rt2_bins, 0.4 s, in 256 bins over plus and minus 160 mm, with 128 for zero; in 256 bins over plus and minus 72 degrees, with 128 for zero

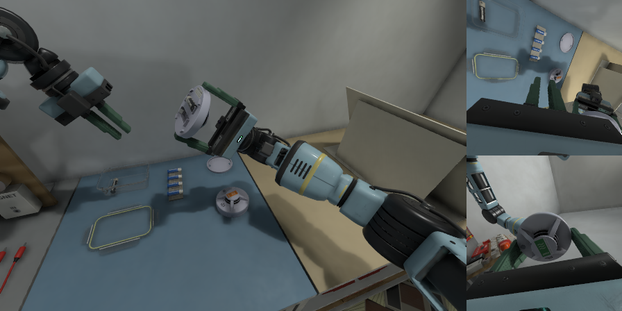R 543 75 318, -32 73 61, 25 -55 79, 99. L 586 259 256, 19 -42 -88, 29 -84 46, 17. Base. Camera 212 0 472, 79 0 -61, 0 -100 0

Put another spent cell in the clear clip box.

0 128 128 128 128 128 128 49 103 83 184 110 120 131 216 128 128 128
